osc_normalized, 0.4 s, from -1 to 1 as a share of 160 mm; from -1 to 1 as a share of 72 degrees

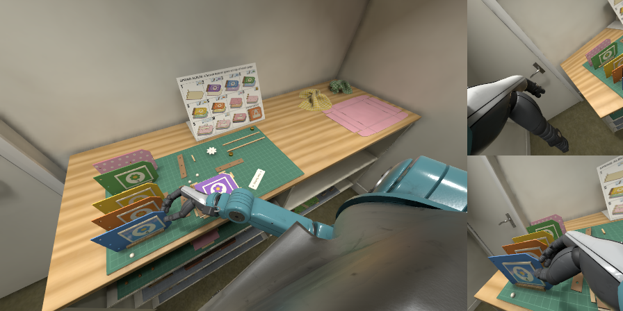R 404 -16 102, 15 90 -42, 99 -15 3, 14, tips 15 32 124, 21 61 125, 4 61 125. L 361 417 413, 0 0 -100, -100 0 0, 96, tips 15 12 123, 21 -106 124, 4 -106 125. Base. Head -37 47. Camera 122 -48 573, 54 -41 -73, -60 -80 0

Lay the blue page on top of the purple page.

[0.012, 0.052, -0.023, 0.000, 0.000, 0.000, 0.71, 0.000, 0.000, 0.000, 0.000, 0.000, 0.000, 0.000, 0.000, 0.000, 0.000, 0.000, 0.000, 0.000, 0.000, 0.000, -1.00, 0.000, 0.000, 0.000, 0.000, 0.000, 0.000, 0.000, 0.000, 0.000, 0.000, 0.000, 0.000, 0.000, 0.000]
